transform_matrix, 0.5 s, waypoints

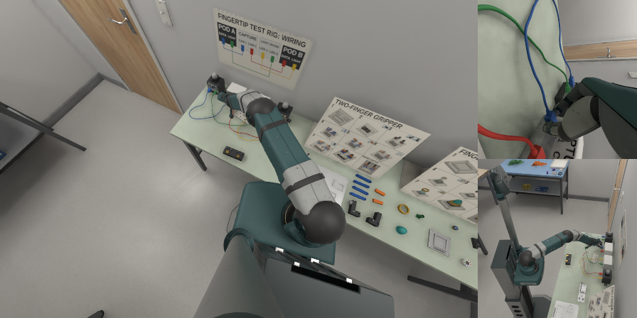R 685 454 41, 63 -14 -76, 20 98 -2, 6, tips 17 32 125, 16 61 126, 7 45 62. Base. Camera -6 189 894, 35 10 -93, 27 -96 0
matrix: -0.752 0.199 0.628 0.685 0.139 0.980 -0.144 0.454 -0.644 -0.022 -0.765 0.041; gripper: 0.006; thumb: 0.017 0.032 0.125; index: 0.016 0.061 0.126; middle: 0.007 0.045 0.062
base: 0.000 0.000 0.000

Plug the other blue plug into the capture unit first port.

matrix: -0.742 0.199 0.640 0.689 0.136 0.980 -0.147 0.449 -0.657 -0.022 -0.754 0.043; gripper: 0.000; thumb: 0.019 0.054 0.116; index: 0.019 0.038 0.116; middle: 0.007 0.045 0.063
base: 0.000 0.000 0.001
